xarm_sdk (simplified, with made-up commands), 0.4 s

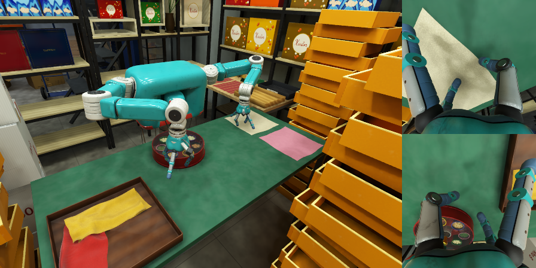R 541 -241 130, 0 0 -100, -76 -65 0, 50, tips 0 -32 123, 95 0 109, 0 32 123, -96 0 108. L 313 345 26, 0 3 -100, 0 -100 -3, 50, tips 0 32 123, 96 0 108, 0 -32 123, -93 0 111. Base. Camera 1097 -560 648, -68 52 -52, 59 81 4
right.set_servo_cartesian([541.2, -241.0, 130.0, 179.8, -0.1, -49.8])
right.set_gripper_position(336)
right.move_thumb(0.0, -31.5, 123.0)
right.move_index(95.3, 0.0, 109.4)
right.move_middle(0.0, 31.7, 123.4)
right.move_ring(-96.5, 0.0, 108.2)
left.set_servo_cartesian([313.2, 345.1, 25.6, -178.3, 0.2, -0.3])
left.set_gripper_position(338)
left.move_thumb(0.0, 31.9, 123.3)
left.move_index(96.3, 0.0, 108.3)
left.move_middle(0.0, -31.7, 123.1)
left.move_ring(-93.2, 0.0, 111.2)
base.move(0.0, 0.0, 0.0)

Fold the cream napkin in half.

right.set_servo_cartesian([531.1, -174.2, 127.0, 179.8, -0.1, -60.6])
right.set_gripper_position(340)
right.move_thumb(0.0, -32.2, 123.2)
right.move_index(97.0, 0.0, 108.6)
right.move_middle(0.0, 31.9, 123.4)
right.move_ring(-96.3, 0.0, 108.3)
left.set_servo_cartesian([312.7, 344.9, 17.3, -178.3, 0.2, -0.2])
left.move_thumb(0.0, 31.8, 123.4)
left.move_index(95.3, 0.0, 108.4)
left.move_middle(0.0, -31.3, 123.6)
left.move_ring(-96.1, 0.0, 108.4)
base.move(0.2, 0.0, 0.0)
